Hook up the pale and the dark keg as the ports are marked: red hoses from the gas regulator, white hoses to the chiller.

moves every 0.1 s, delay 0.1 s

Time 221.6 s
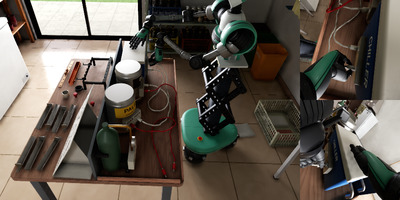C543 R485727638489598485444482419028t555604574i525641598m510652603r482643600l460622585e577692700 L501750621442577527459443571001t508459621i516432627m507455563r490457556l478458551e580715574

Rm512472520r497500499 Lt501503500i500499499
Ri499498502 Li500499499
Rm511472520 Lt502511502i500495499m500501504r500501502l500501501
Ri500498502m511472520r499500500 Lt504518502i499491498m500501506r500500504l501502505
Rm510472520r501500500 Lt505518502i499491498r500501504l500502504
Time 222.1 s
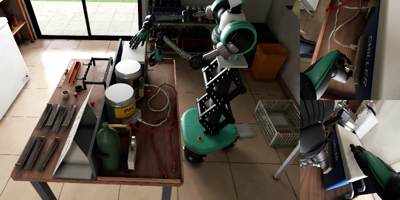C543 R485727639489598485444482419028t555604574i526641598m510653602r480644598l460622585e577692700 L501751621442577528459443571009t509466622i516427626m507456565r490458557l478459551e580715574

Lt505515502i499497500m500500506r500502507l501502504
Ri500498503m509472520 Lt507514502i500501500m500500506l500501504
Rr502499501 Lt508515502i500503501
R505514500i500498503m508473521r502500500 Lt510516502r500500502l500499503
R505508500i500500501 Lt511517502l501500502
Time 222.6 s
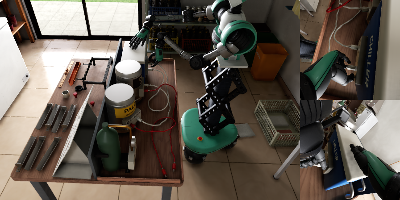C543 R485727639489598485444482419029t555604574i526642598m509653602r481644598l460622585e577692700 L502751621443577528459444571020t510475623i515423625m507456574r490460565l478461558e580716574

R505498500i501500500m507473521r501501500 L497497499t511518502i500501500r500500501
R505485500m507474520 L500492498t512519502
R505472501i501501498m506475518 L505485495500500501500t513519502e499502491
R504462501m503480512 L510478489499502502500t514517501e498504480
R509456501501500497500m498494504 L513478479498506503500t512513500e498507468
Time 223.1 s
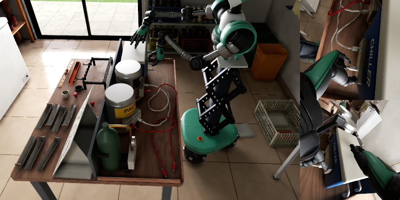C543 R487718639493599490445488417017t555604574i527642598m515629621r482645598l460622585e575689700 L504747620443577528460444572031t515486625i515424626m507456574r490460566l479461560e581717572

R520456500498502496500i500501499m494515490 L514485470497511505500t508507500e506514462
R532461500497504495500m493521486e510487521 L514491464495514506500t495492500
R540464500495505494500m492519486 L514493462494516506500t491488500
R543467500494506493500m495510491 L512493462494516506500t491488500
R544470500494506493500m497508491 L509493462495516507500
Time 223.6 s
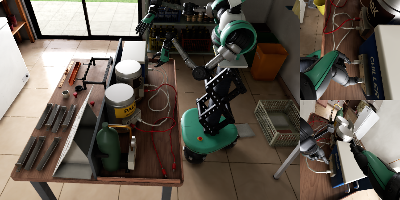C543 R501697638499599484439487422026t556604574i527644596m506647609r482645598l460622585e578681708 L510739604443573536483446582032t518487625i515424626m507456574r490460566l479461560e583722552

R541472500494505493500m499506494 L505493463495516507500
R536475500495505493500 L503493463494516506500
R529480500496504494500 L501493463494516506500e515492451
R521485500497502496500 L500493463494516507500e516489451
R512491500498501498500 L498493465495515507500e518487455
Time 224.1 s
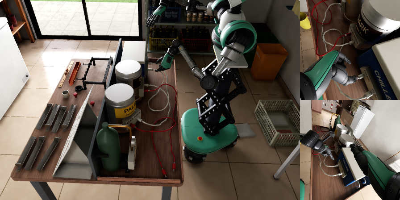C543 R520684637507597475431487429030t555604574i527644596m504654602r482645598l460622585e587679717 L512735584446570546515454587028t515483625i515424626m507456574r490460566l479461560e591723527

R505496500 L498494470496513505500
L497495476496511504500
L498497483497508503500
L498498490498505502500
L499498496
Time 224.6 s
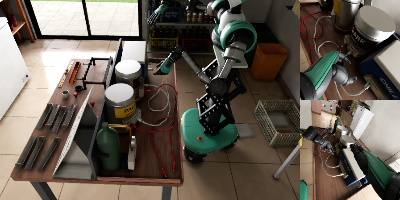C543 R522683637508596474430487429030t555604574i527644596m504654602r482645598l460622585e588678718 L510733571450569552536462585028t515483625i515424626m507456574r490460566l479461560e598717509

hold
hold
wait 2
L501500500
L502500500
hold
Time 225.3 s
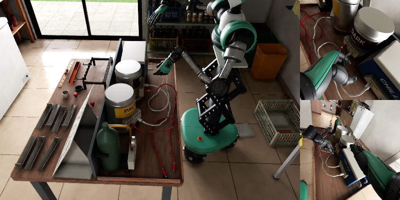C543 R522683637508596474431487429030t555604574i527644596m504654602r482645598l460622585e588678718 L510732571450569553537462585028t515483625i515424626m507456574r490460566l479461560e599716508

hold
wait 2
B500503500
B500508500
B500512500
L500500497 B500516500
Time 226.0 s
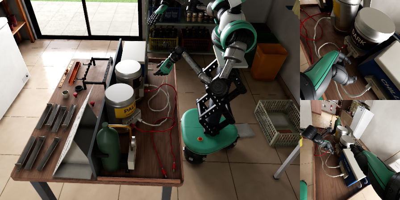C543 R522683636508596474431487429030t555604574i527644596m504654602r482645598l460622585e588678717 L511732570450569552537462585028t515483625i515424626m507456574r490460566l479461560e599716507

B500521500
B500525500
B500529500
B500532500
B500536500
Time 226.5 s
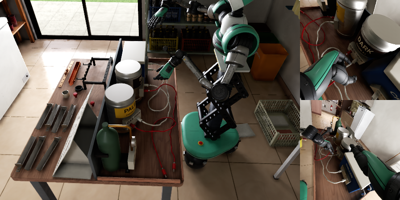C543 R521683623508596474431487429030t555604574i527644596m504654602r482645598l460622585e588678706 L510732557450569552537462585028t515483625i515424626m507456574r490460566l479461560e598716495

B501539500
B501543500
B500547500
B500550501
B500552501
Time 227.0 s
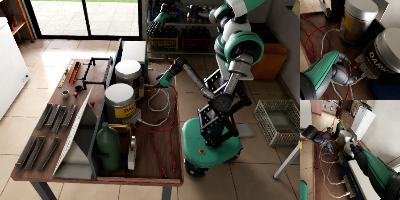C543 R519683601508596474431487429030t555604574i527644596m504654602r482645598l460622585e586678684 L508732535450569552537462585028t515483625i515424626m507456574r490460566l479461560e597716474

B500554500
B500557500
B501559500
B501561500
B500563500
